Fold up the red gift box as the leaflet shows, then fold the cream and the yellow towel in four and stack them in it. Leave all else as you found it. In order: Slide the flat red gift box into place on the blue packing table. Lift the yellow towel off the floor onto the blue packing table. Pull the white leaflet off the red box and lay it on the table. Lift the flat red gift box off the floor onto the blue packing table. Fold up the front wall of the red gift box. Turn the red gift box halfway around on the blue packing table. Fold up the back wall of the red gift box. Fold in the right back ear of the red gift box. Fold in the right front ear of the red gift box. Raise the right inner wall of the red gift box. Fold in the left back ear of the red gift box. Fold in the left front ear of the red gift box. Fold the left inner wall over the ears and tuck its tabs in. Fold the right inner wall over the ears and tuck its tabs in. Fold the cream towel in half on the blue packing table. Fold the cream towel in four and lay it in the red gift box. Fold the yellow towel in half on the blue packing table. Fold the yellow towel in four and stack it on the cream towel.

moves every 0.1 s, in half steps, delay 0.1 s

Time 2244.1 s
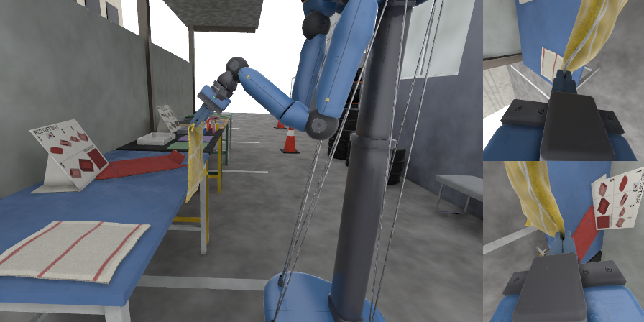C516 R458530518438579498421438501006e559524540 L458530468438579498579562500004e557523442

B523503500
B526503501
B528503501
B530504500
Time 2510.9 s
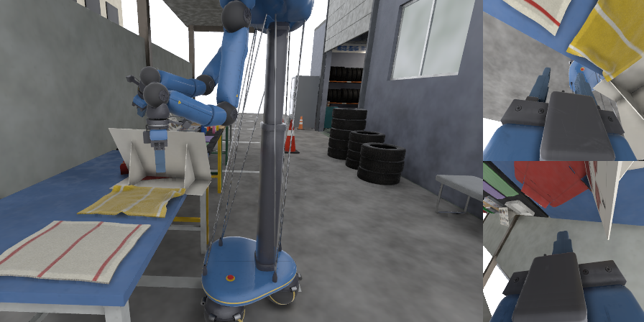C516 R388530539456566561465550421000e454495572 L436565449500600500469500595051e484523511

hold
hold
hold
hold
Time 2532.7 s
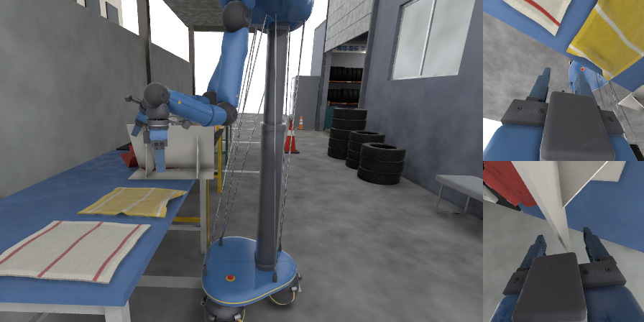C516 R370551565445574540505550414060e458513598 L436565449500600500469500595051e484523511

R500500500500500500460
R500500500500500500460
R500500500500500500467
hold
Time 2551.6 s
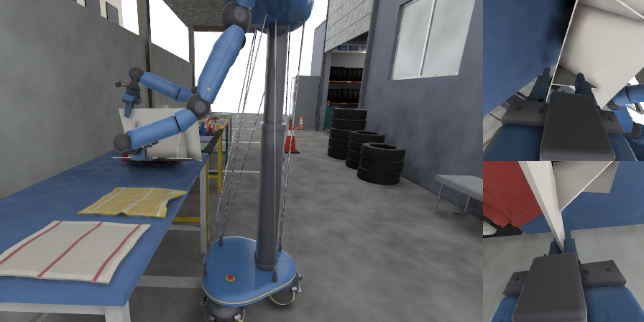C516 R347538595466592518493516402008e439508611 L394574542508538592486409538051e457517510

hold
hold
hold
hold
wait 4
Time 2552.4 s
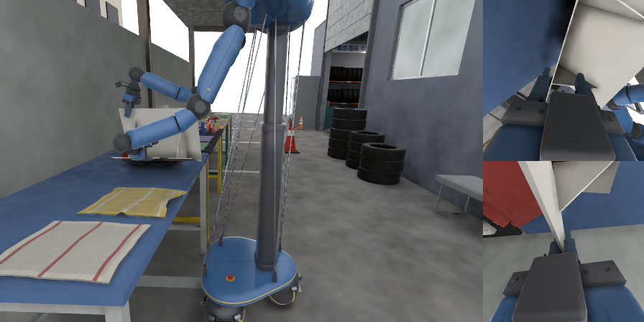C516 R347538595465592518493516402008e439508611 L394574542508538592486409538051e457517510

hold
hold
hold
hold
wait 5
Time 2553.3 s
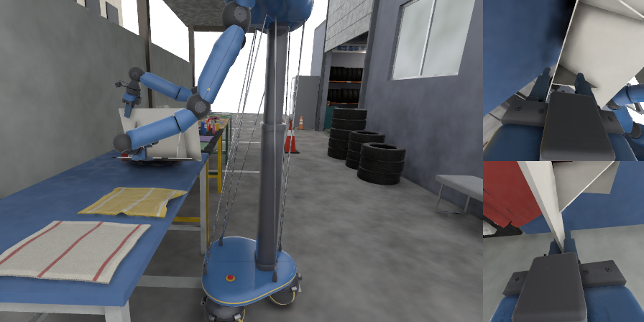C516 R347538595465592518493516402008e439508611 L394574542508538592486409538051e457517510

hold
hold
hold
hold
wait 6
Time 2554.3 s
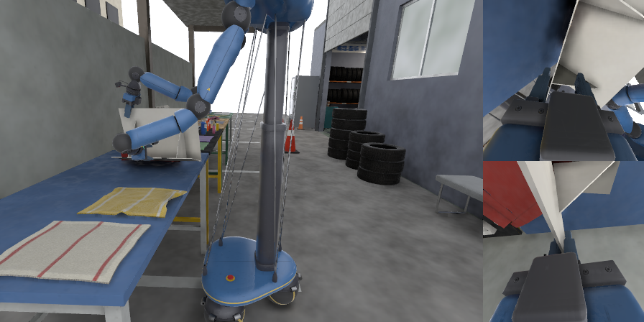C516 R347538595465592518493516402008e439508611 L394574542508538592486409538051e457517510

hold
hold
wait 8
R510500494 L508508502502502503506
R518498484 L515516502504502507500
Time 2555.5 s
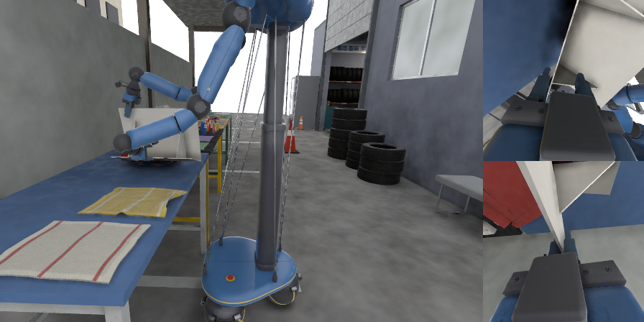C516 R348538594465592518493516402008e440508611 L395575542508537592487408538051e457517510

R522496482 L517518501505502508500
R522496482 L518518498505504508500
R520498480 L518518498504504507500
R520498480 L517518501504502507500
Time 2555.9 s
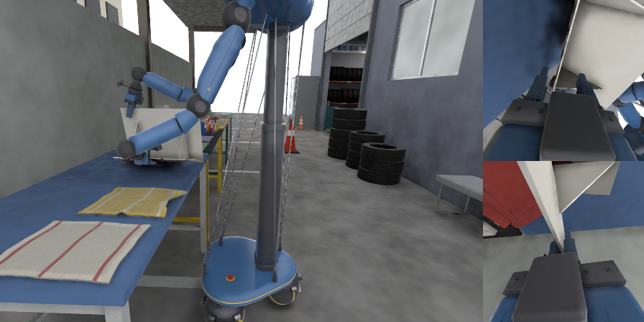C516 R352538590465592518493516402008e442509610 L398579542508534594494406534057e457516509

R520498480 L515518502505502508500
R520496480 L515518502503502508500
R520496483 L510514512500502504500
R522498482 L505512527
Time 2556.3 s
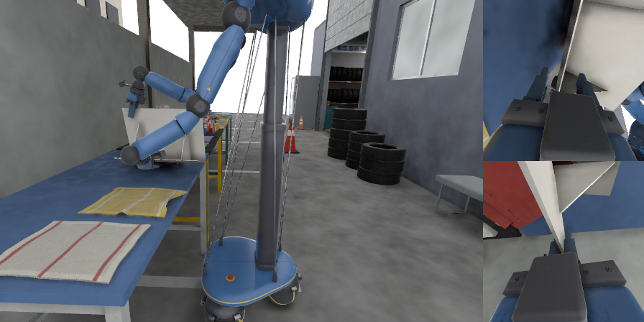C516 R357537586465592518493516402008e445511608 L401583543508532594499405532057e457516509

R522498482 L503510534
R518496484 L505510535
R512498490 L504510533
L504510533
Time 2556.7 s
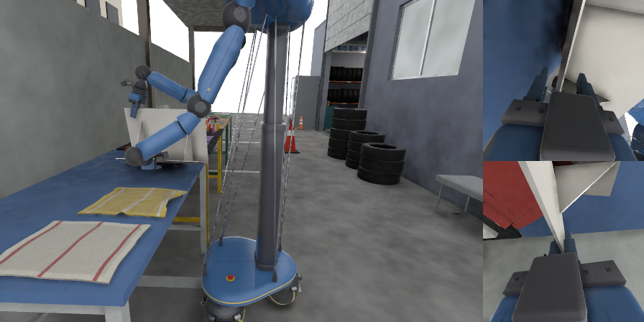C516 R360537583465592518493516402007e447511607 L402585550509532594499405532057e458517512

L501512532
L502510529
L502504518
L502502506
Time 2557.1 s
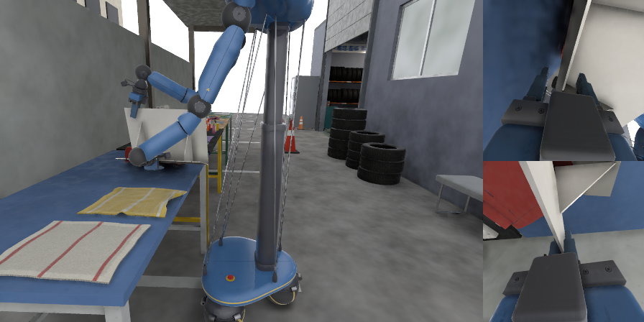C516 R360537583466592518493516402007e447511607 L403587556509532594499405532057e458517514

hold
hold
hold
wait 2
R500500500
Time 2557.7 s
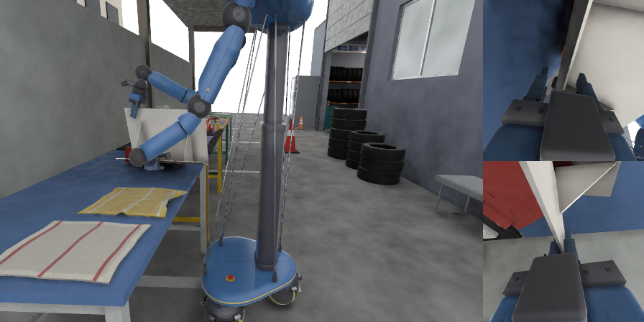C516 R360537583466592518493516402007e447511607 L402587556508532594499405532057e458517514

hold
hold
hold
hold
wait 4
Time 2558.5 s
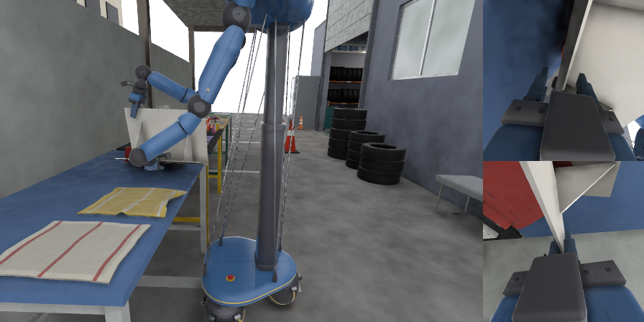C516 R360537583466592518493516402007e447511607 L403587556508532594499405532057e458517514

hold
hold
hold
hold
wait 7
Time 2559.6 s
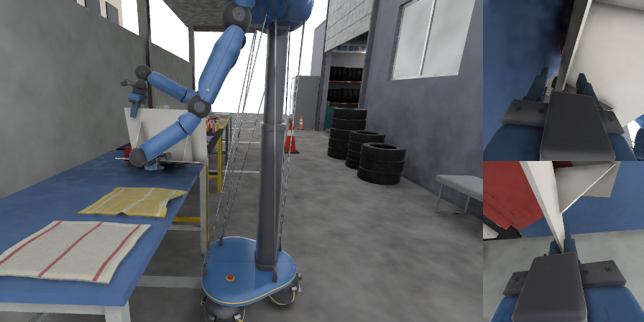C516 R360537583466592518493516402008e447511607 L403587556508532594499405532057e458517514

hold
hold
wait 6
L496500500501500502460
L491500501500500504460
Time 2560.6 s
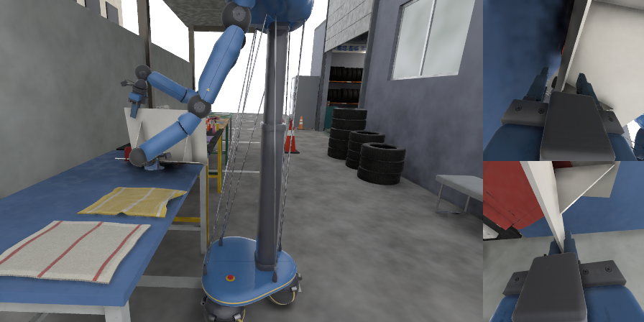C516 R360537583466592518493516402008e447511607 L402587556508532594499405532057e457517514

L488500503500498507460
L489500502
L494500502499500503500
L497500499501500502460
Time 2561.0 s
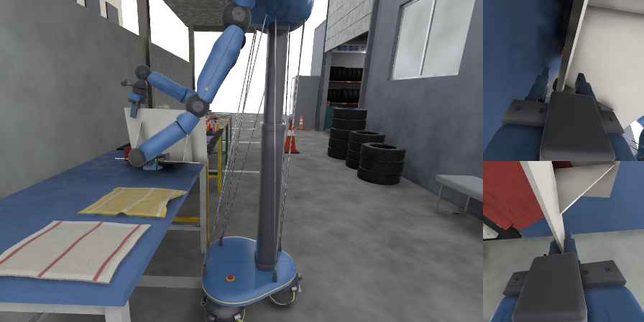C516 R360537583466592518493516402008e447511607 L400587556506532595502405532039e455516514

L500500500500500500469
hold
hold
hold
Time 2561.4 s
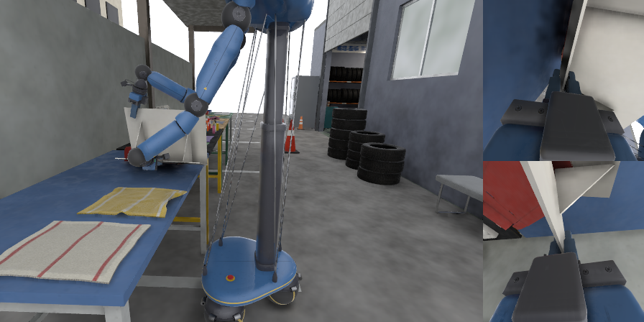C516 R360537583466592518493516402008e447511607 L400588556506532595502405532008e455516514

hold
hold
hold
hold
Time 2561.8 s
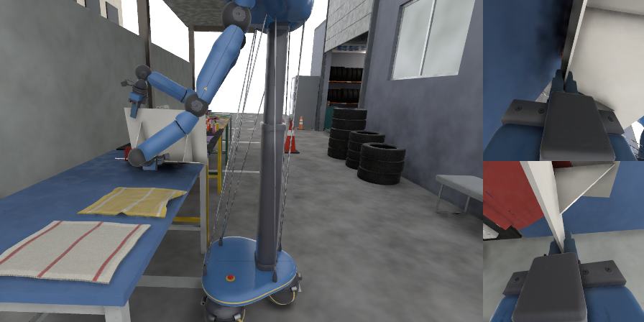C516 R360537583466592518493516402008e447511607 L400588557506532595503405532008e455516514

L502498499500500500500
hold
hold
hold
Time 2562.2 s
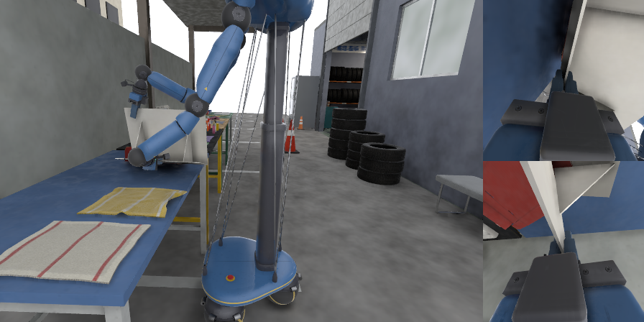C516 R360537583466592518493516402008e447511607 L400587556506532595502405532008e455516514

hold
hold
hold
hold
hold
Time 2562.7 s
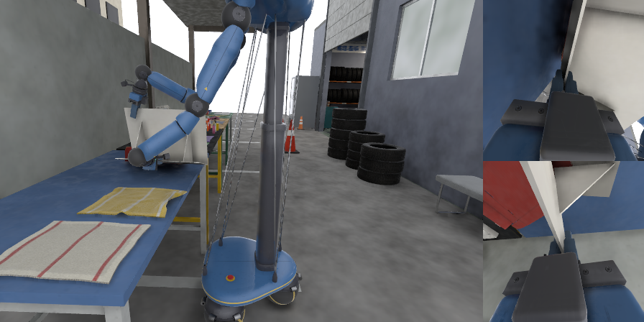C516 R360537583465592518493516402008e447511607 L400587556506532595502405532008e455516514

hold
hold
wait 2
L500500500
hold
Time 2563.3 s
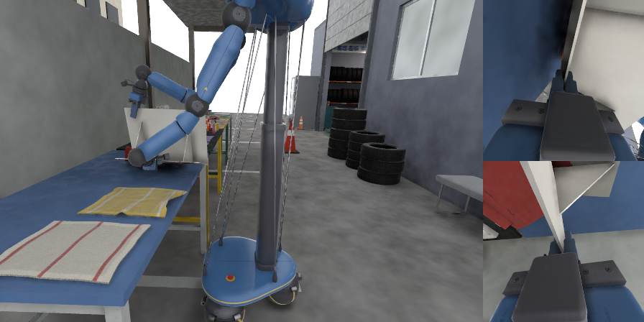C516 R360537583465592518493516402008e447511607 L400587556506532595502405532008e455516514

hold
hold
hold
hold
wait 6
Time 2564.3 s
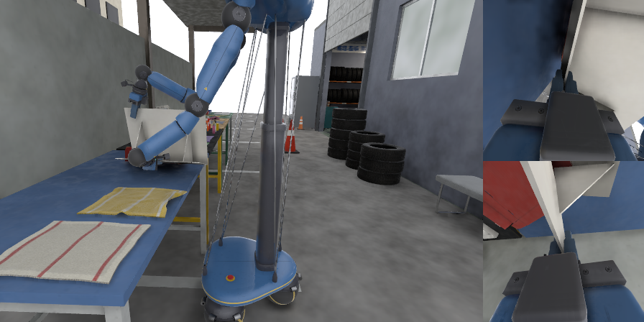C516 R360537583465592518493516402008e447511607 L400587556506532595503405532008e455516514

hold
hold
hold
hold
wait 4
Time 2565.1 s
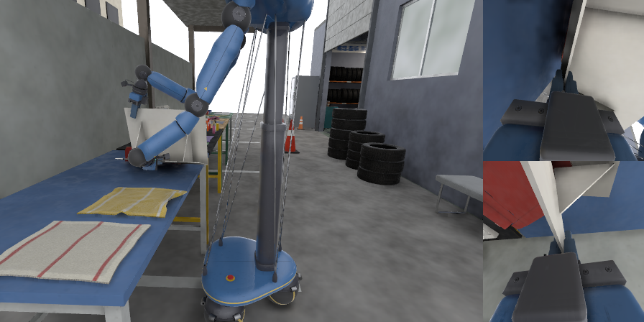C516 R360537583466592518493516402008e447511607 L400587556506532595503405532008e455516514

hold
hold
hold
hold
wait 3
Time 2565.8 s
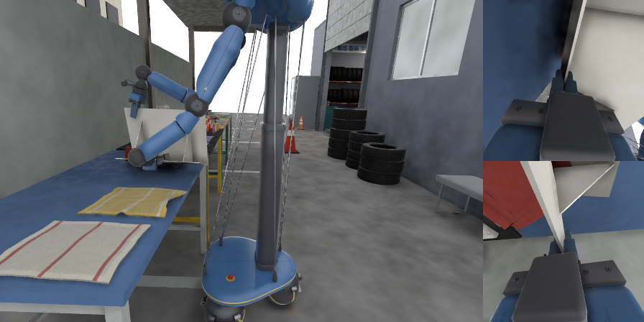C516 R360537583466592518493516402008e447511607 L400587556506532595503405532008e455516514

hold
hold
hold
hold
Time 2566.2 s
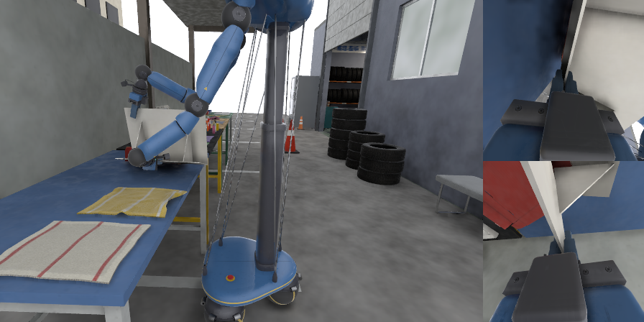C516 R360537583466592518493516402008e447511607 L400587556506532595503405532008e455516514

hold
hold
hold
hold
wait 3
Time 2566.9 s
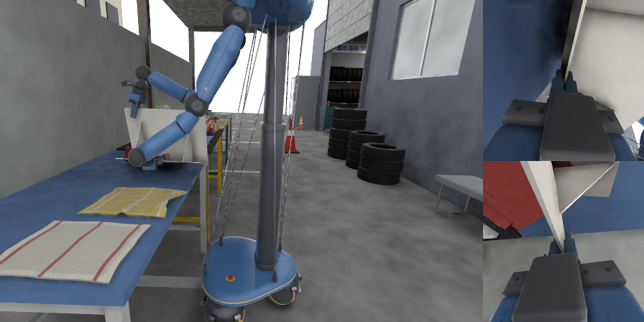C516 R360537583466592518493516402008e447511607 L400587556506532595503405532008e455516514

hold
hold
hold
hold
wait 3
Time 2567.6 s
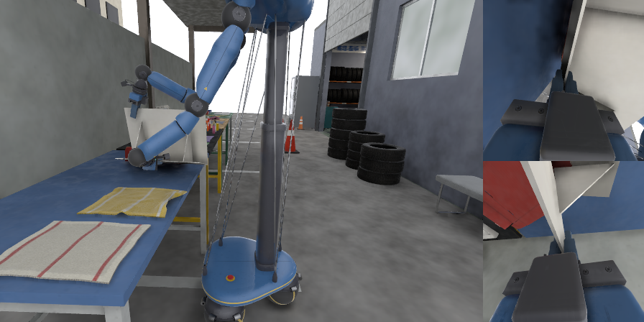C516 R360537583466592518493516402008e447511607 L400587556506532595503405532008e455516514

hold
hold
hold
hold
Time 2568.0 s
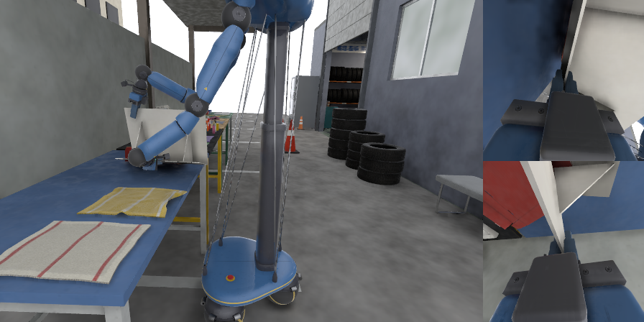C516 R360537583466592518493516402008e447511607 L400587556506532595503405532008e455516514

hold
hold
hold
R502500499496502500540
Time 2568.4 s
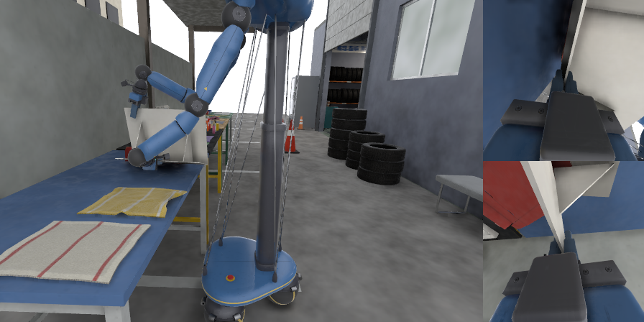C516 R360537583466592518493516402008e447511607 L400587556506532595503405532008e455516514

R502500499496502500540
R499500498494500499540
R499500498496500498540
R500500500497500499537
hold
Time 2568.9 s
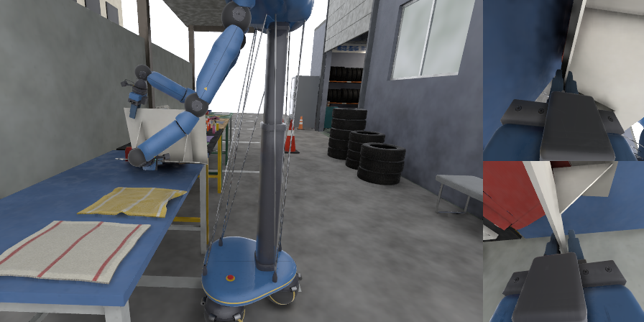C516 R360537583466593517493515401035e446511607 L400588556506532595502405532008e455516513

L500498500
hold
hold
hold
hold
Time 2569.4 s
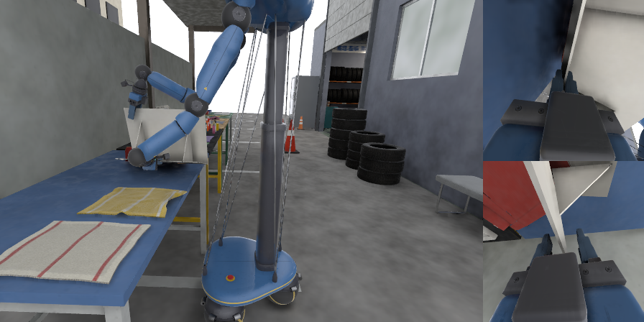C516 R360537583466593516493514401050e446511608 L400587556506532595502405532008e455516513

R500492500500500504500
R498480501499502510500
R496466500498502515500
R491452501498504520500
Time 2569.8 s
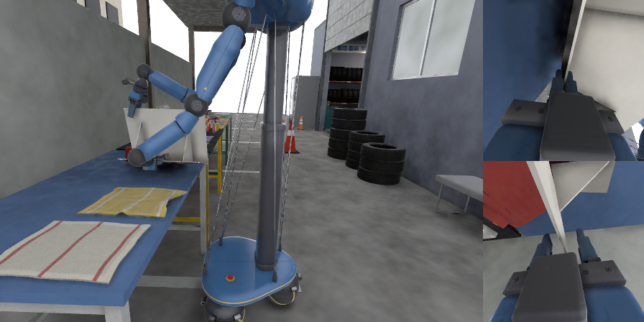C516 R359533583460590516491513401050e448512608 L400587556506532595502405532008e455516513

R487440506497508525500
R484432512495512529500
R486450530492518521500
R491484553489526509500
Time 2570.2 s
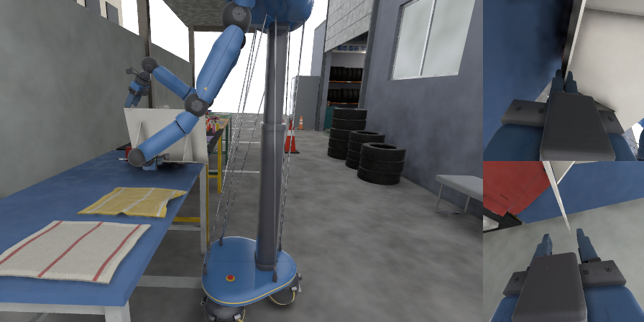C516 R356521586445582517480507402050e449513608 L400587556506532595502405532008e455516513

R496508569488532503500
R498518572486534500500
R499520574486534497500
R499520574486534497500
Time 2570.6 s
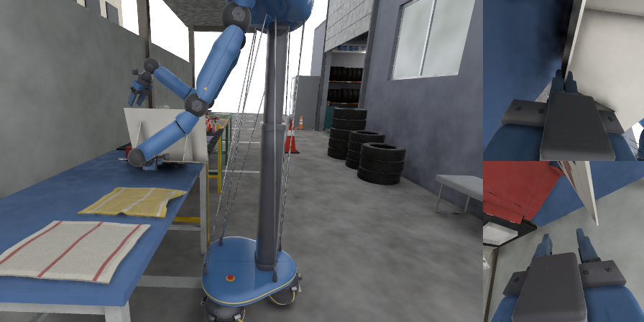C516 R356524602450584522456497410050e449514614 L400587556506532595502405532008e455516513

R502520570487532499500
R503520569487532499500
R508518568487534499500
R512518568487534499500
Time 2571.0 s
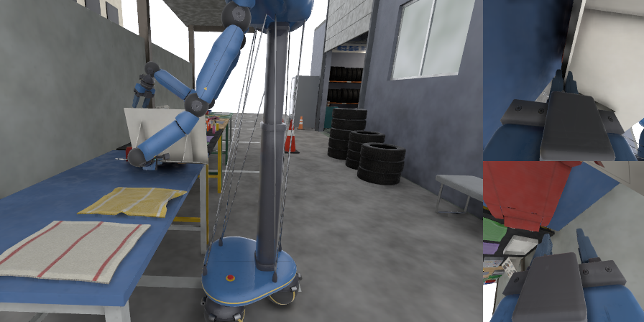C516 R356528617457587525435489425050e450515620 L400587556506532595502405532008e455516513

R516518566488534500500
R517518565490534499500
R517518565490532499500
R517518565488532500500
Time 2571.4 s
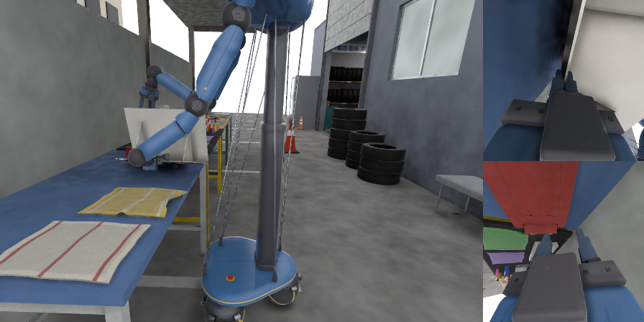C516 R359532630463589527419484443050e451516624 L400587556506532595502405532008e455516513

R519518564488534500500
R521516563488534500500
R523516559488534500500
R526516557490534499500
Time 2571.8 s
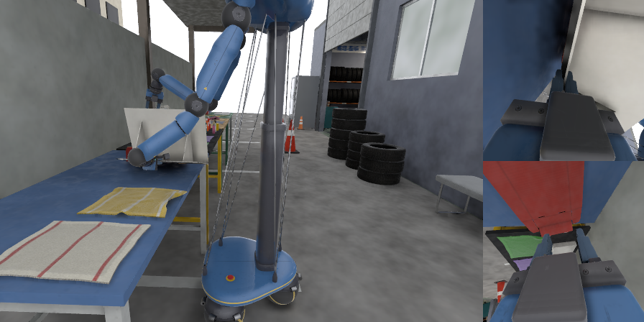C516 R364537646471592527407479471050e453518630 L400587556506532595502405532008e455516513

R528516556490534499500
R531516556491534501500
R531516556491534501500
R530514555491534501500
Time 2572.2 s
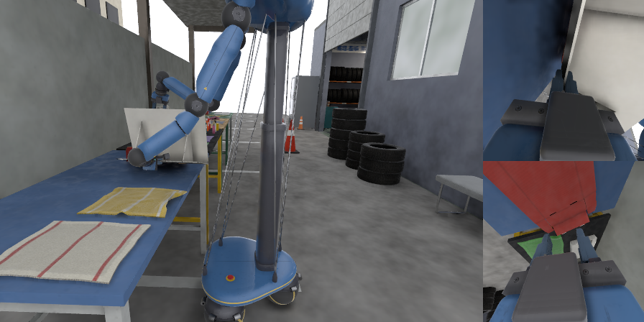C516 R371540658478594526403478498050e456519634 L400587556506532595502405532008e455516513

R531514553491534501500
R534516550491534501500
R534514547491534501500
R538514545491534501500
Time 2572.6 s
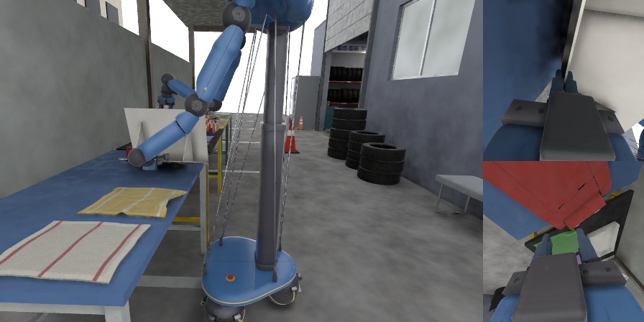C516 R378544669484596525406478525050e459519637 L400587556506532595502405532008e455516513

R539514544491534501500
R539512544491534501500
R541512543491534501500
R541514543491536501500
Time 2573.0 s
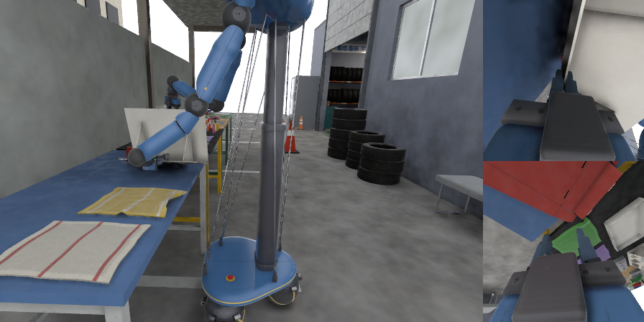C516 R387547679489597521416480550050e462520640 L400587556506532595502405532008e455516513

R540514541493536500500
R541512538493534500500
R544512536494534502500
R545512533494534502500
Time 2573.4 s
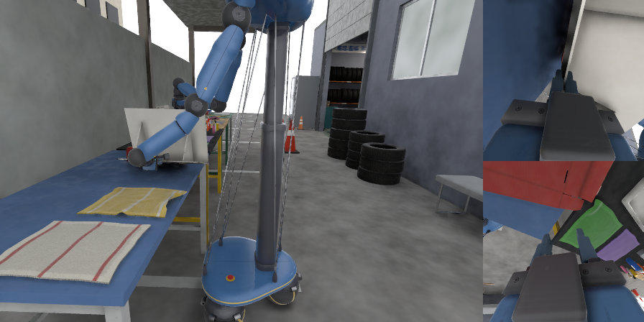C516 R396550688494598518433483572050e466521642 L400587556506532595502405532008e455516513

R545512530491534501500
R545512530491536501500
R544510529493536500500
R546510528493534500500
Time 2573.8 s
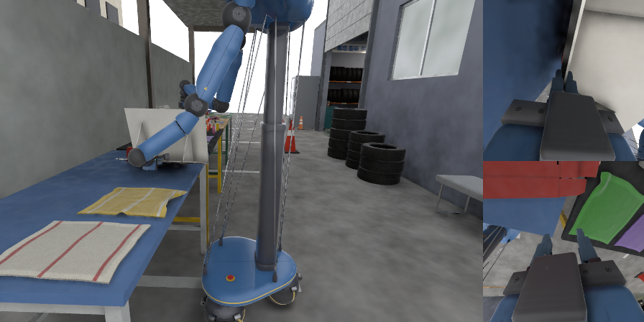C516 R406553694497599513455487588050e469521643 L400587556506532595502405532008e455516513

R546512528494534502500
R547512525494536502500
R547510522493536500500
R548508519493534500500
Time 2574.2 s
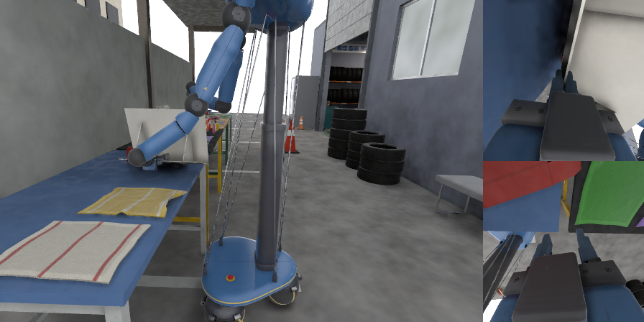C516 R416555700499600508481492598050e473522644 L400587556506532595502405532008e455516513

R547510518494534499500
R546510516494534499500
R547510515493534500500
R546508513494534502500
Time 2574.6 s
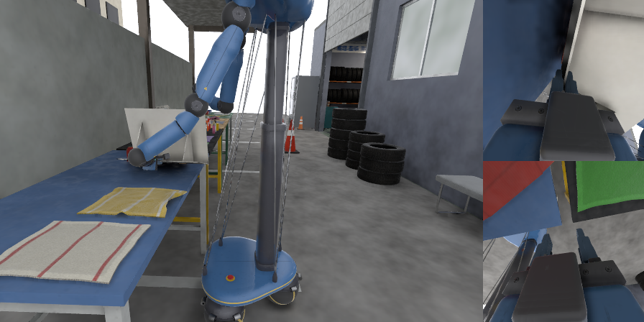C516 R426558703500600503507497600050e476523644 L400587556506532595502405532008e455516513

R544508513496532500500
R536506512494528499500
R527506509496520500500
R518504505497514499500
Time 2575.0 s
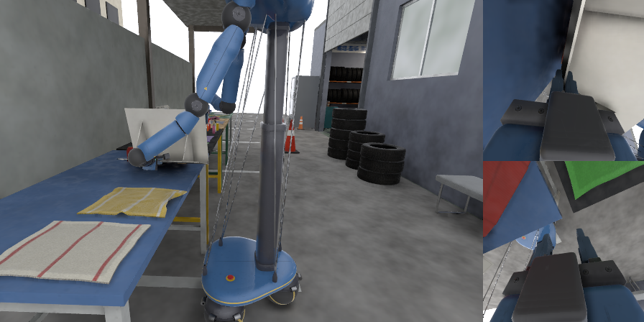C516 R434559706500600499527501596050e478523644 L400587556506532595502405532008e455516513

R511502502499508498500
hold
hold
hold
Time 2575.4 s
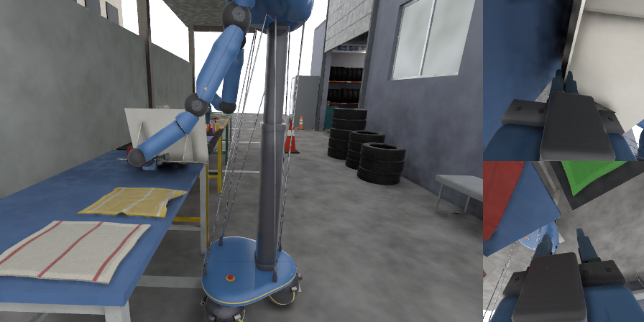C516 R436560706501600498531502595050e479523644 L400587556506532595502405532008e455516513

hold
L501490497
L501480497
L500468496
L501458494
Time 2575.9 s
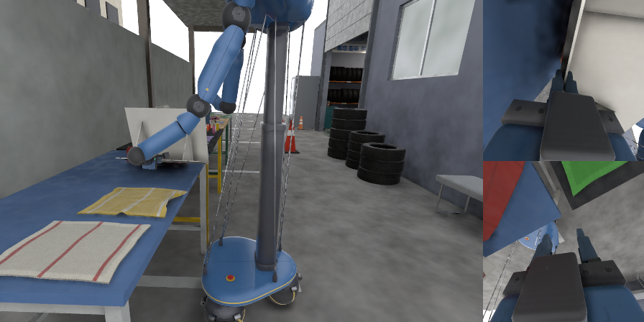C516 R435560706501600498531502595050e479523644 L400585556506532594502405532008e459518514

L501448494
L500440493
L497436492
L497436492
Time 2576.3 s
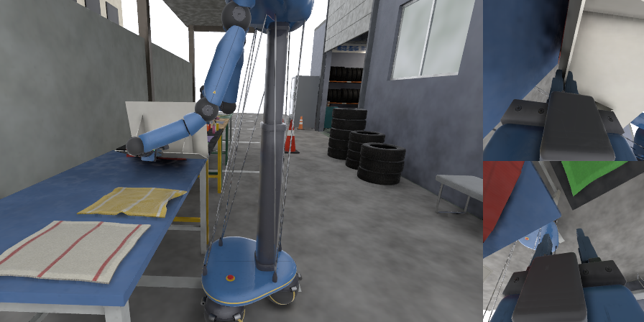C516 R436560706501600498531502595050e479523644 L400573554506533594502406533008e467521516

L496436493
L494436494506498501500
L493436497
L492438498503498501500
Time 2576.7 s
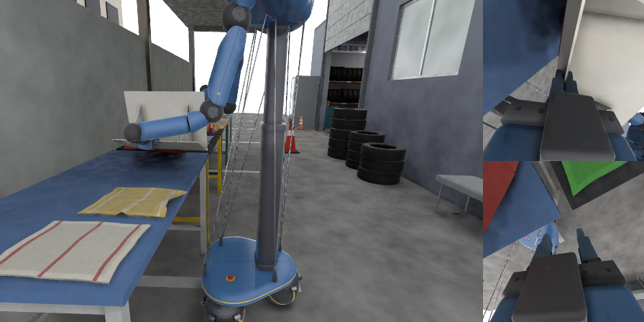C516 R436560706501600498531502595050e479523644 L398560553506533594502405533008e471522516

L491436496503496501500
L491436496
L492436498506498501500
L489436498506498501500
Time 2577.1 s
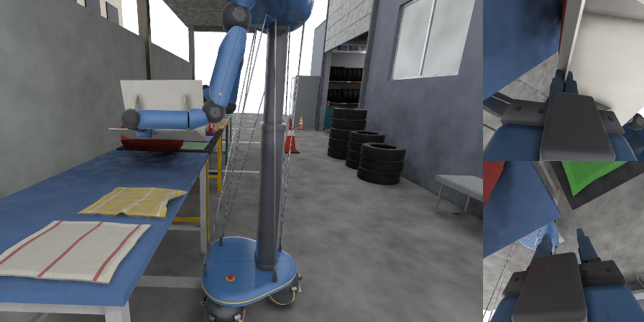C516 R436560706501600498531502595050e479523644 L396546552504533594501406533008e472522516

L491436496
L491436496504498502500
L491436496506496501500
L492438498
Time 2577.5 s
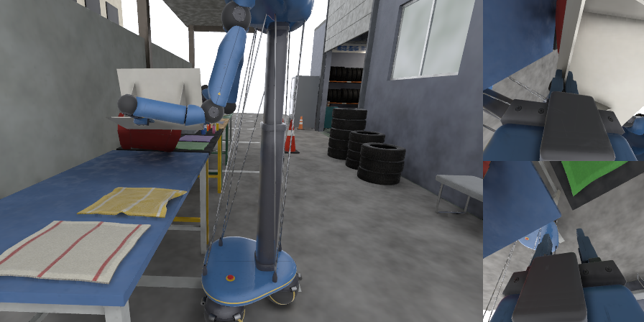C516 R435560706501600498531502595050e479523644 L394534552503533594501406533008e470521516

L492436498506498501500
L491438496504498502500
L492446498504498502500
L494454499506498501500
